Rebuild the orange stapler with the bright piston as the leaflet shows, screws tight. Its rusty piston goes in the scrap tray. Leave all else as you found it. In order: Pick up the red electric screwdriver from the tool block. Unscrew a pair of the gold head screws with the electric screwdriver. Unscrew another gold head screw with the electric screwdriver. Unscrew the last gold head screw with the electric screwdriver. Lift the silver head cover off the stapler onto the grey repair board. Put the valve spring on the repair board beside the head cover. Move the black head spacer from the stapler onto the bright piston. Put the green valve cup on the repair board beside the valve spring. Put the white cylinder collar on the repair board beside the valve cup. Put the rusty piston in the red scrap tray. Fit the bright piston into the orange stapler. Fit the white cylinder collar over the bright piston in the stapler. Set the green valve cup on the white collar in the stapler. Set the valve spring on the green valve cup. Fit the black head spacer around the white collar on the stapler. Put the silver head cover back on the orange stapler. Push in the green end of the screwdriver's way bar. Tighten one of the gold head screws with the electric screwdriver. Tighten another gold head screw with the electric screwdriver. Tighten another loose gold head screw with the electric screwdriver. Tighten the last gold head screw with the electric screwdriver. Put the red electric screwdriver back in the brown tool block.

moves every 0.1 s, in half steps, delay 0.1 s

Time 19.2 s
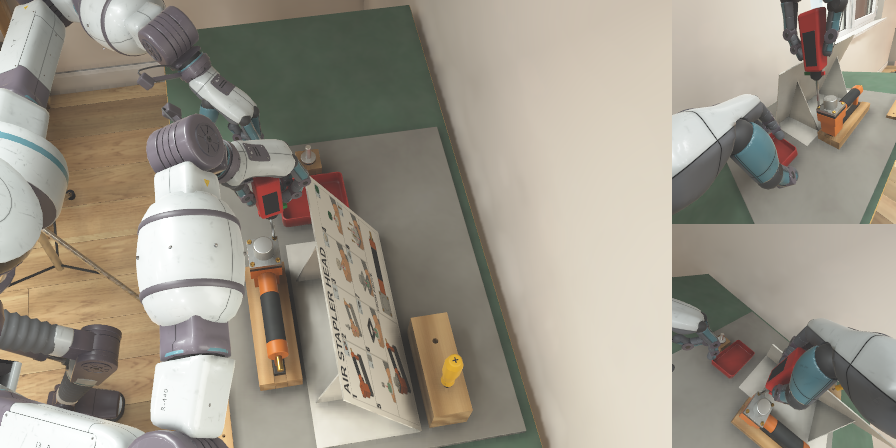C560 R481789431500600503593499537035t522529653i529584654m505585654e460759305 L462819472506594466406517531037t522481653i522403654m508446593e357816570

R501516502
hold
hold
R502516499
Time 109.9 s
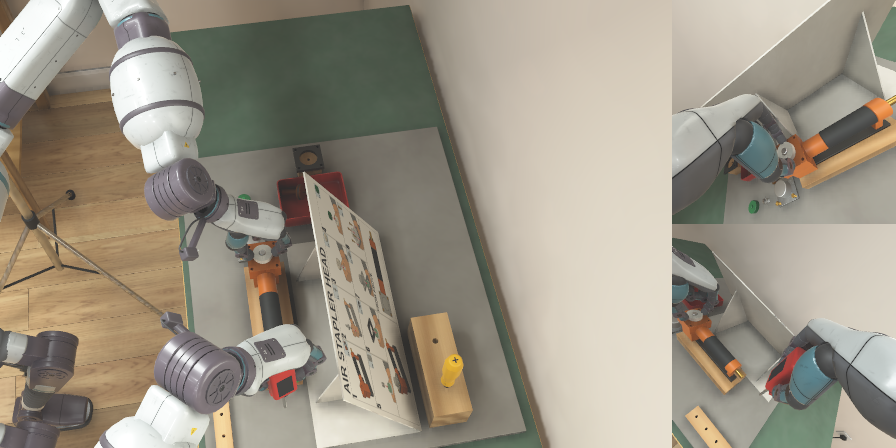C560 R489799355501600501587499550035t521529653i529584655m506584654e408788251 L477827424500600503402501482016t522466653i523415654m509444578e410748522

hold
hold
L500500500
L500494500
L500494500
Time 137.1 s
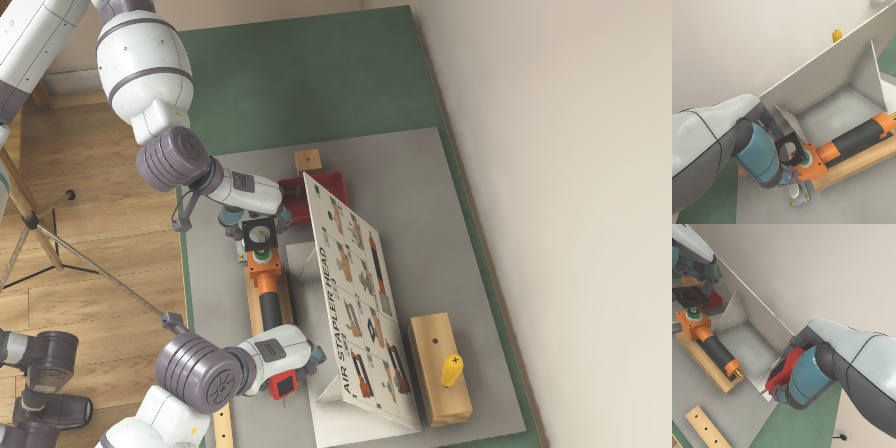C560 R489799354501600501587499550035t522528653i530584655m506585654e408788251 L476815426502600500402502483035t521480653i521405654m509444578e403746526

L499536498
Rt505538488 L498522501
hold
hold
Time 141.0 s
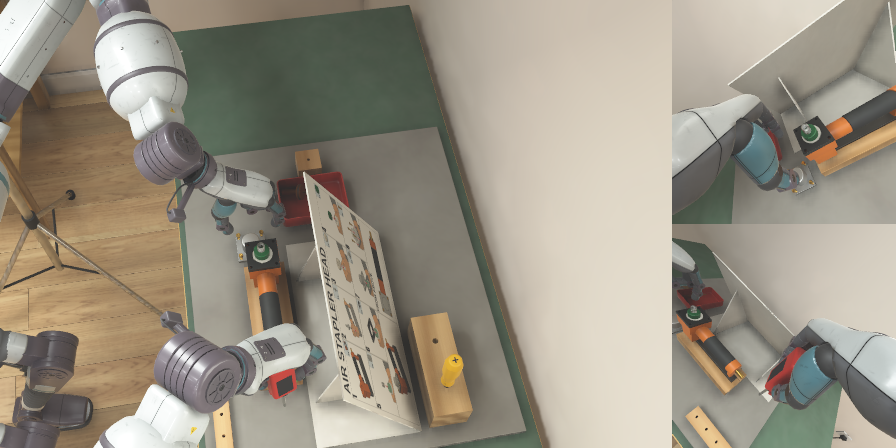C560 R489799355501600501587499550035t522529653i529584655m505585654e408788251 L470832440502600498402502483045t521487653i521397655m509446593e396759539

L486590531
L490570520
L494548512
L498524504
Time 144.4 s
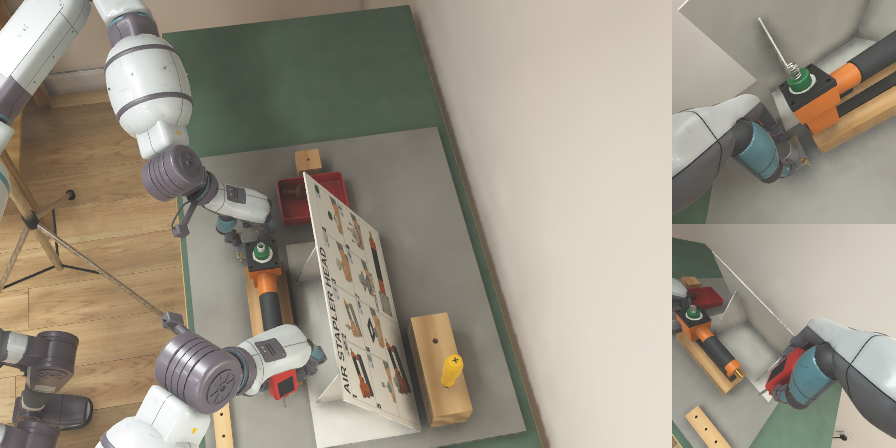C560 R489799355501600501587499550036t521529653i529584655m505585654e408788251 L468848444501600498401501483017t522468653i523417655m509446585e395767543

L500396500e474462499
L499392498500498500500i502515496m500500496e478462497
L500390500e478464497
L502392496e483460490
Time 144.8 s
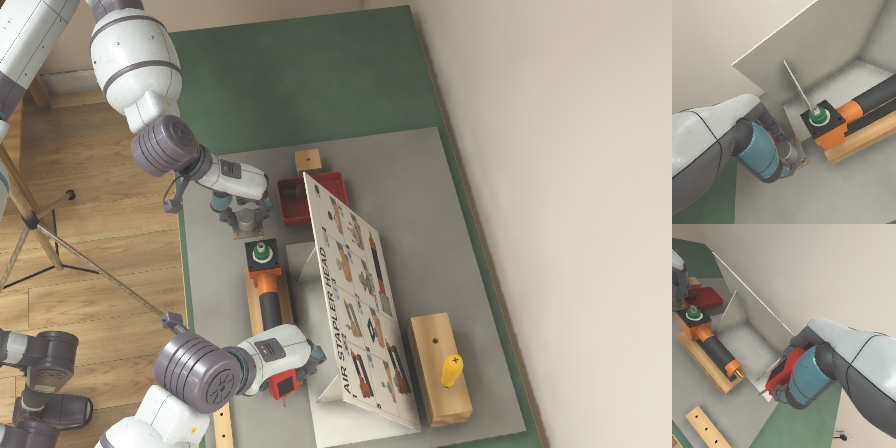C560 R489799355501600501587499550036t521529653i529584655m505585654e408788250 L468825444501600498402501483017t522468653i523417655m509446580e389759543

L507400482m500498499e497452477
L515414464503500500500e517446462
L526444438e541444444
L534476422e556448432
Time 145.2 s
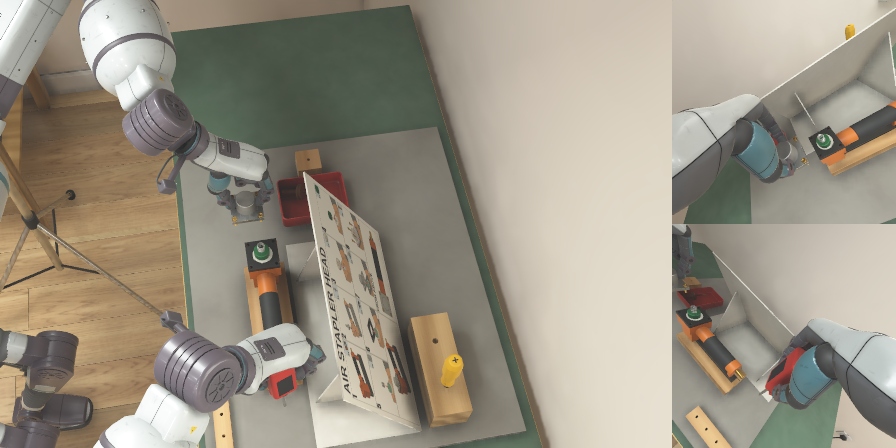C560 R488799355501600501587499550036t521529653i529584655m505585654e408788251 L471807437501600498402501483017t522468653i523417655m509444579e392748536

L532496423e556460435
L524510439
L512528466
L503542488
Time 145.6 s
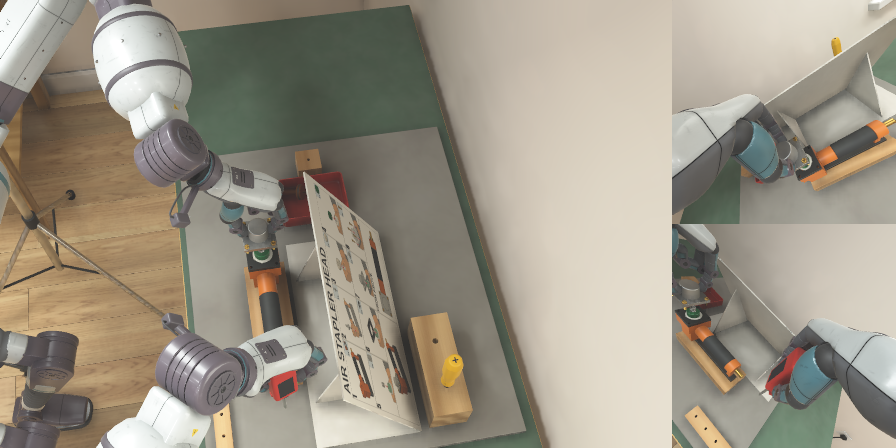C560 R489800354501600501587499550036t521529653i529584655m505585654e408788251 L476808424501600499402500483018t522468653i523417655m509444579e401743525

Rt504538487m501487495 L502544499
L500540503
L500524500
L499506498499500498500
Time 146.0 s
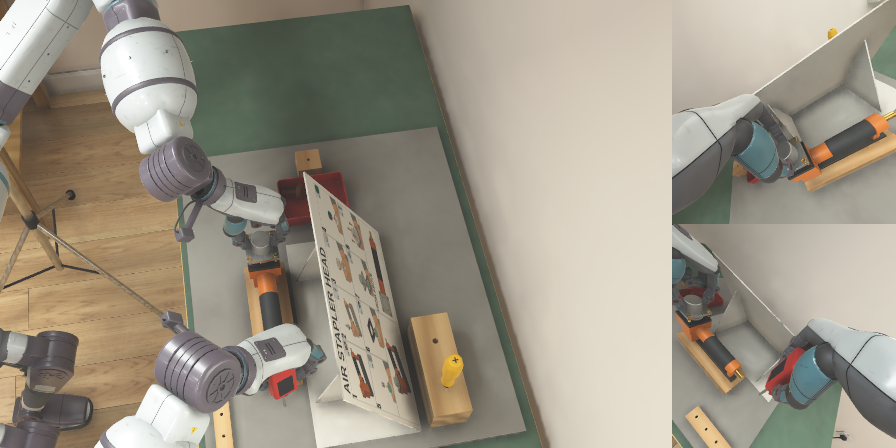C560 R489799355501600501587499550036t521529653i529584655m506585654e408788251 L477818424501600499402501483018t522468653i523417655m509444579e405745524

hold
L498498501
hold
hold
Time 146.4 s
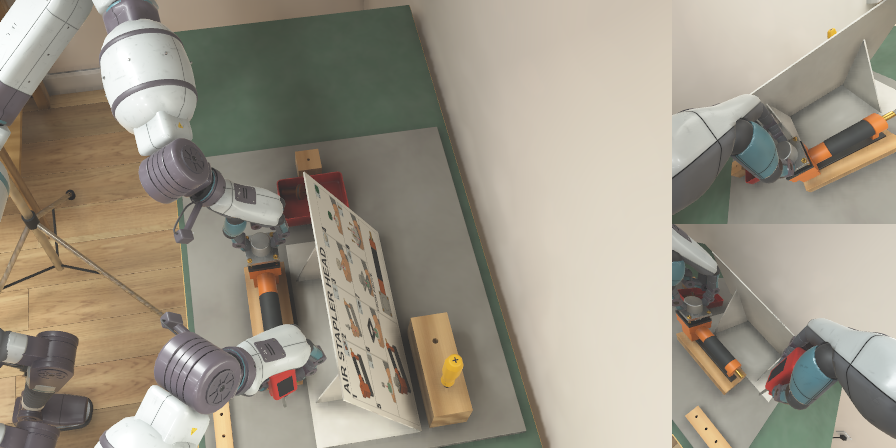C560 R489799355501600501587499550036t521529653i529584655m506585654e408788250 L477818424502600498402501483018t522468653i523417655m509444579e405745524

hold
hold
L501502502498500501500
L502506503497502502500
L502508503
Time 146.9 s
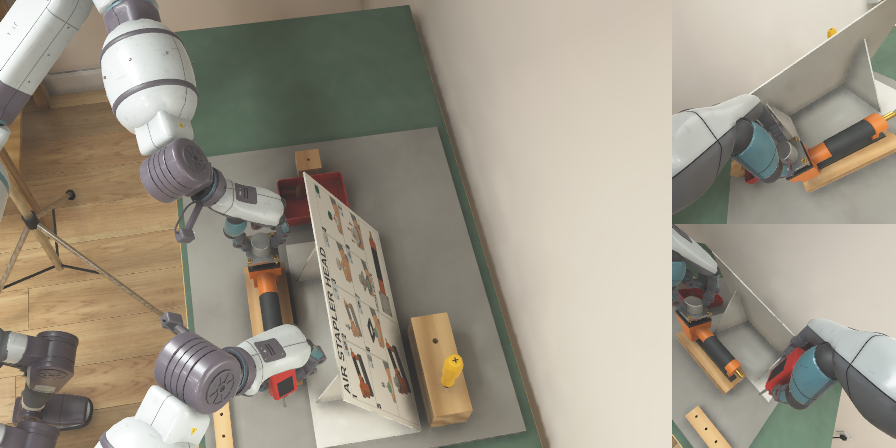C560 R489799355501600501587499550036t521529653i529584655m506585654e408788250 L477818424501600497401500483018t522468653i523417655m509444579e405746525

L501510502
L500512500t502486496m500500499
L499514498
L500512500
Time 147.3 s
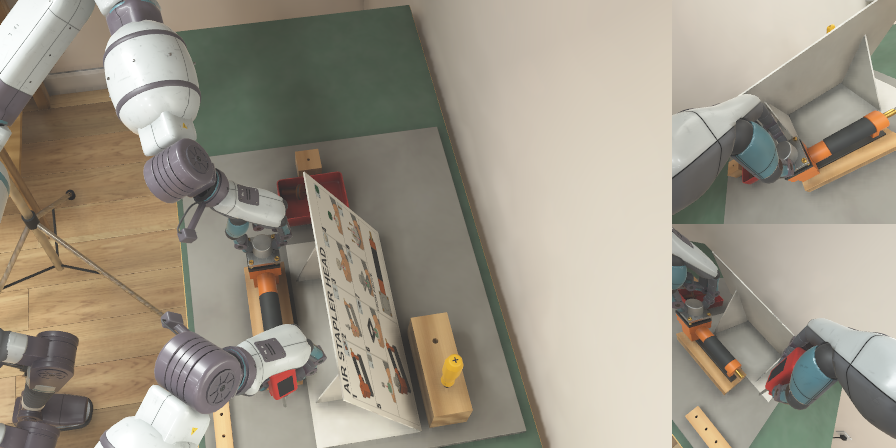C560 R489799355501600501587499550036t521529653i529584655m506585654e408788251 L477820424500600497401500483018t522468653i523417655m509444579e405746525

Le505512504
L498502501
hold
L497500500
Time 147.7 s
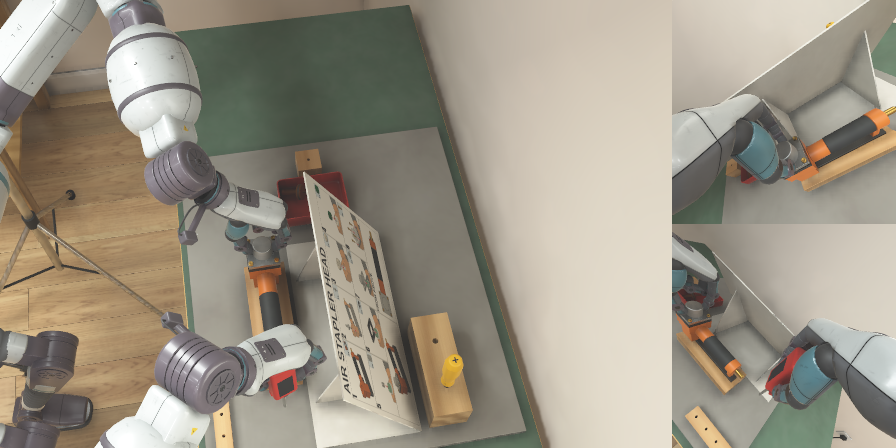C560 R489799355501600501587499550036t521529653i529584655m506585654e408788251 L477822424501600497401500483018t522469653i523417655m509444578e406748526

Rt505538487
hold
L500498497
L502498499
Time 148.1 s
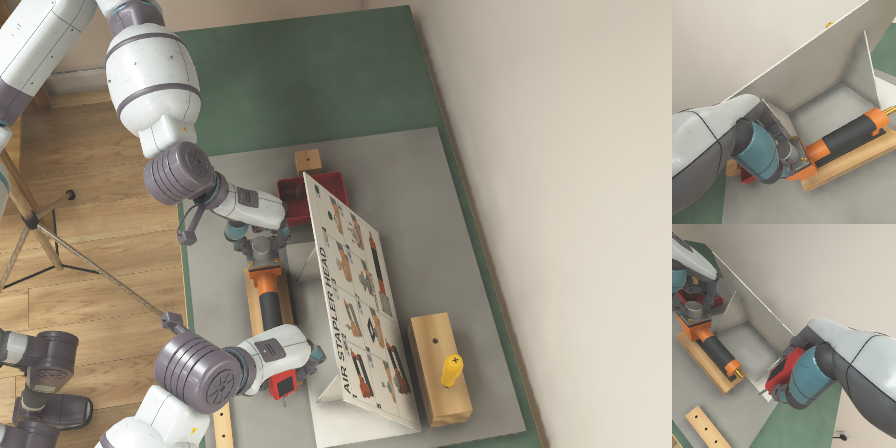C560 R489799355501600501587499550035t522529653i529584655m506585654e408788251 L477822424501600497401500483018t522469653i523417655m509444578e406748525

L501500502
hold
L498500501
hold
L500502500
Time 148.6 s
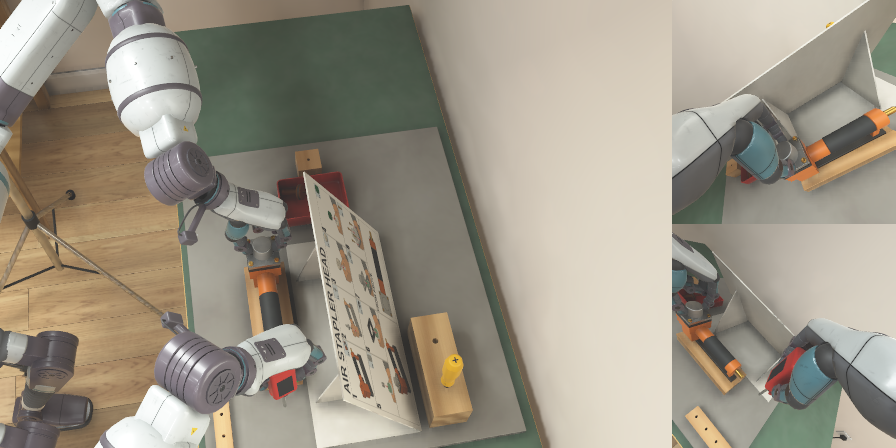C560 R489799355501600501587499550035t522529653i529584655m506585654e408788251 L477822424501600497401500483018t522469653i523417655m509444578e406748525

hold
hold
R498484507507500502500 L498502501t501489498i501510498
R495470516514502502500 L497504500t500496499i500504499
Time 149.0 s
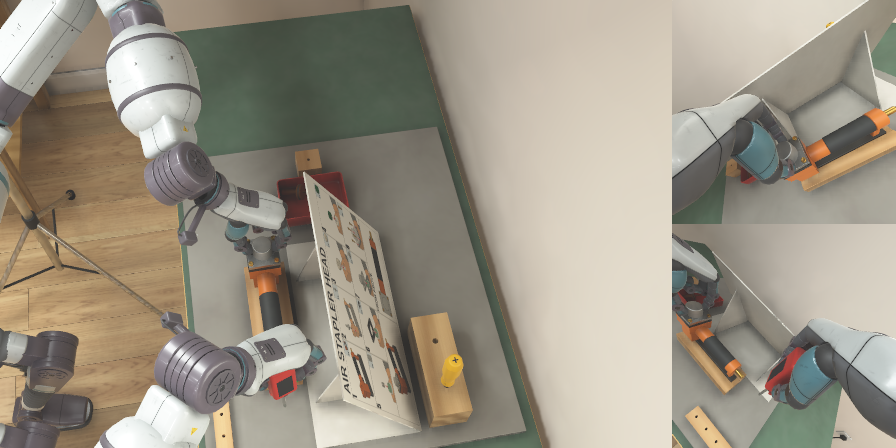C560 R488798355500600503587498550035t522529653i530584655m506585654e408788251 L477822424501600497401500483018t522469653i523417655m509444578e406748525

R492458526521504504500 Lt500501500i500499500
R488452534528504507500
R487454542532504506500 Lt500501500
R485460549532504506500 Lt500501500i500500499
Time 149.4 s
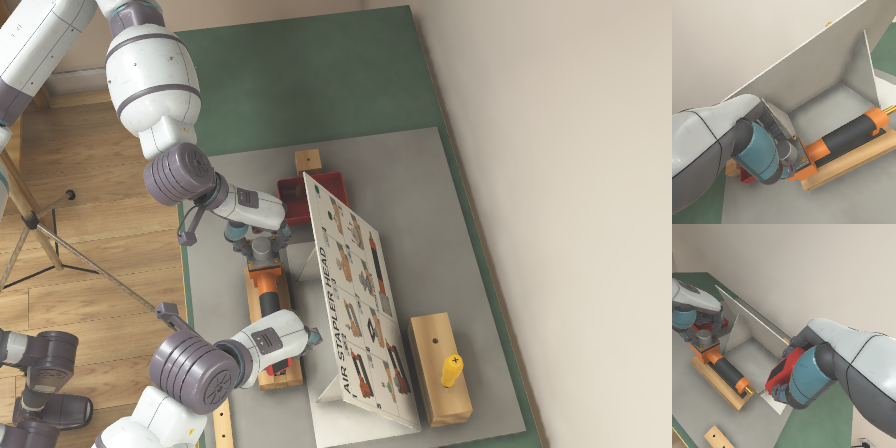C560 R486789363497598522588492546035t522529653i529584655m506585654e409789251 L477823424501600497401500483020t522470653i523415655m509444578e406748525

R482472556533504507500e504510502 L500500500t500503500i500498500
R480482560533504507500 L500496500t500507500i499492500m500501504
R478490564533504507500 L501474502t499510500i498489500m500500507
R478498567533504507500 L502450499499500498500t500511500i499489500m500499508
